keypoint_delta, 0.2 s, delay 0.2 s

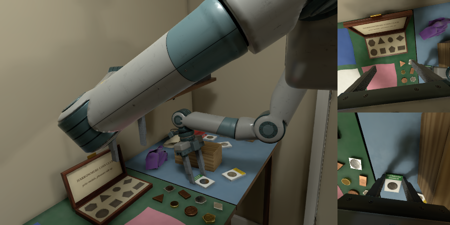R 78 574 905, 18 96 -20, 75 0 66, 60. L -166 373 792, 0 100 0, 60 0 80, 128. Base. Camera 589, -2 30 95, 100 8 0

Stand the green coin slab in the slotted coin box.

R507485493494504515485504508 L500500500500500500500500500 B500500500
